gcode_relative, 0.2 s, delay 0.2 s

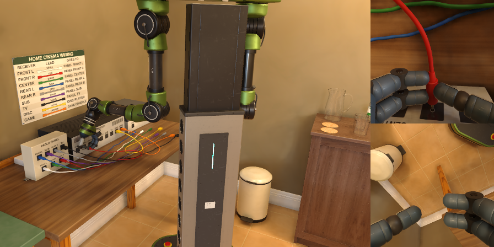R 384 -331 241, 12 9 -99, -46 89 2, 23, tips 0 -20 129, 12 20 131, -12 19 130. L 250 537 45, 13 1 -99, -71 69 -9, 4, tips 0 10 126, 12 -11 131, -12 -10 130. Base. Camera -1308 368 726, 92 -20 -33, -20 -98 3

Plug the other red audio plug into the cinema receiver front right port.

T1 G91 G1 X-0.2 Y-0.3 Z0.0 A0.0 B0.0 C0.0 S22.3
T2 G91 G1 X2.6 Y3.4 Z0.6 A0.0 B0.0 C0.0 S0.0
T2 M100 (thumb) 0.0 -1.5 -0.5
T2 M100 (index) 0.0 0.9 -0.7
T2 M100 (middle) 0.0 1.0 -1.0
